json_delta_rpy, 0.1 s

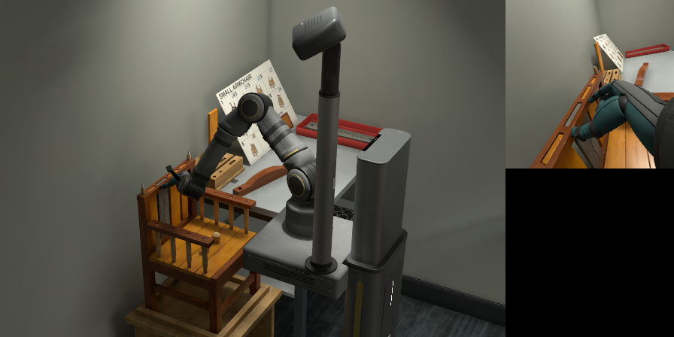R 580 -33 471, 87 -1 -48, -1 -100 -1, 37, tips 13 5 105, 12 73 105, 5 37 62. Base. Camera -818 1865 1782, 44 -77 -47, -87 -50 0

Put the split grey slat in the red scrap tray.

{"arm": {"position": {"x": -9.3, "y": -0.2, "z": -17.7}, "rotation": {"roll": -0.2, "pitch": 2.3, "yaw": -0.8}, "grip": 0.40, "thumb": {"thumb_x": 0.1, "thumb_y": 4.7, "thumb_z": 0.0}, "index": {"index_x": 0.0, "index_y": -5.2, "index_z": 0.0}, "middle": {"middle_x": -1.0, "middle_y": 0.0, "middle_z": -1.1}}}
